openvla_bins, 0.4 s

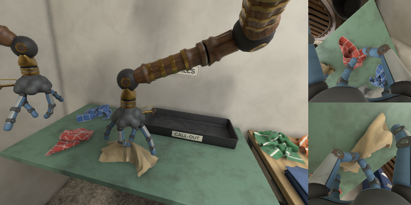R -111 180 662, -6 93 36, -38 32 -87, 0, tips 0 -14 175, 115 0 177, 0 4 171, -115 0 177. L -507 53 684, -5 93 36, -100 -8 6, 29, tips 0 25 179, 146 0 157, 0 -24 179, -146 0 157. Base. Camera 485, 6 -93 -36

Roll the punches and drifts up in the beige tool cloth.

128 126 126 128 128 128 0 128 128 128 128 128 128 128 128 128 128 128 128 128 128 128 128 128 128 38 128 128 128 128 128 128 128 128 128 128 128 128 128 128 128
